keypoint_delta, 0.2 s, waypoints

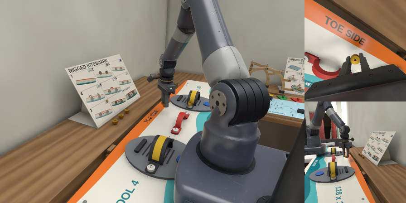R 78 411 877, 0 100 1, -38 -1 92, 27. Base. Camera 477, 1 42 91, 100 -3 0

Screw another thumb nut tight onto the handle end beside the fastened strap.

R538496490496501525506501470
